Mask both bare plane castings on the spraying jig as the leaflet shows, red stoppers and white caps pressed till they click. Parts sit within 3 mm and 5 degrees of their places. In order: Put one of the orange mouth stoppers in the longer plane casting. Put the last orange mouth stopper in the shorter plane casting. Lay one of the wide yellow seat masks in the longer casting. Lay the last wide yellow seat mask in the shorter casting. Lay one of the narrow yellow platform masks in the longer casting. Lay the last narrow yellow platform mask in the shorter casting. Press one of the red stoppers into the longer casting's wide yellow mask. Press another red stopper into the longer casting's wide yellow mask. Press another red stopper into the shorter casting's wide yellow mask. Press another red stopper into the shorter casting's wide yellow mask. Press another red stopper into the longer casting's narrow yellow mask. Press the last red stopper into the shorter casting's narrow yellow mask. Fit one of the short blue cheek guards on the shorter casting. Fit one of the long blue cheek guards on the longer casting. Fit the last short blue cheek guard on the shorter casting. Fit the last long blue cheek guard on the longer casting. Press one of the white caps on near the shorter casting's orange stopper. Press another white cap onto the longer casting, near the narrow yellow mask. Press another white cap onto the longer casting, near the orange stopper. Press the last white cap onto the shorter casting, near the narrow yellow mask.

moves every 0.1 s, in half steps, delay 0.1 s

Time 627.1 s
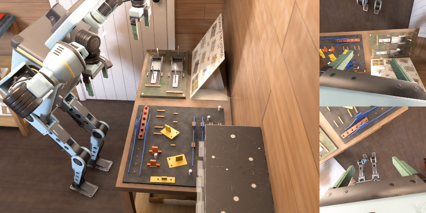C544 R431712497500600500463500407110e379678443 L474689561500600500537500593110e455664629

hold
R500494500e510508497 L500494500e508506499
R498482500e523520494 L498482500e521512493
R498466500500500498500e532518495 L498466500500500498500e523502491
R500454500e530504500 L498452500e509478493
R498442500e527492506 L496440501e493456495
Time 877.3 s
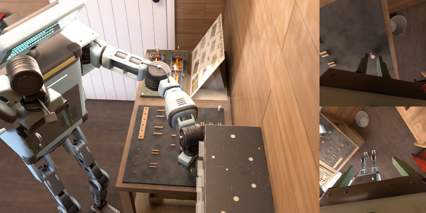C544 R424663387500600500438500421110e359643362 L522774433500600500440500420025e491705502

L500522500
L502510500
hold
hold
L500500500500500500474
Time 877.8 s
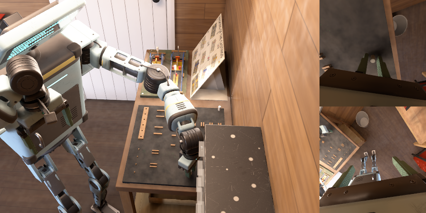C544 R424663387500600500438500421110e359643362 L522779433500600500440500420025e490708501

hold
hold
hold
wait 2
L500486500
L501472506
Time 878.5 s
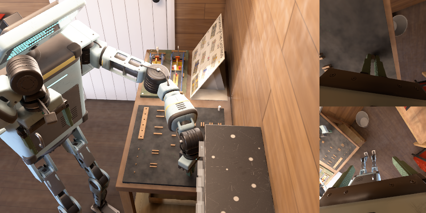C544 R424663387500600500438500421110e359643362 L522779433500600500440500420011e490708501

L500456524
L499448547
L499448573e525466585
L498456593
L497462604
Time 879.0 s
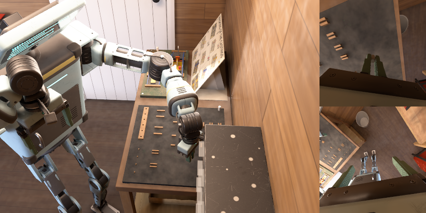C544 R424663387500600500438500421110e359643362 L522766445501600500440501420011e495702514

L496468608
L496470608
L496472610
L496476610
L499478611
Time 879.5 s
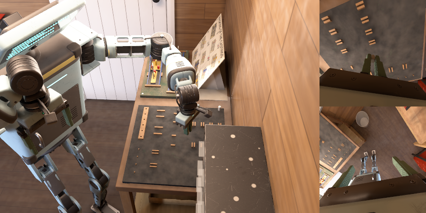C544 R424663387500600500438500421110e359643362 L521758474501600500440500420011e495696543

L498478609
L498478609
L496480610
L496482610
L498482609
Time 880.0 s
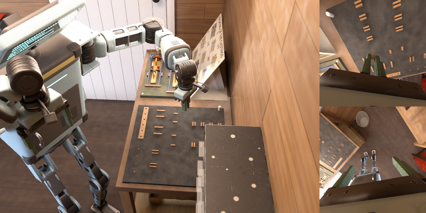C544 R424663387500600500438500421110e359643362 L520752504500600500440500420011e486692570

L498482609
L496484610
L496484610
L498484609
L498484609
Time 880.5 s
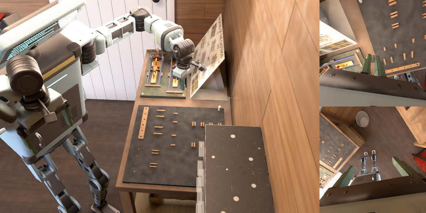C544 R424663387500600500438500421110e359643362 L520747533500600500440500420011e471687590

L499486611500498500500e438492546
L496486610
L496488610
L499488611
L498490609
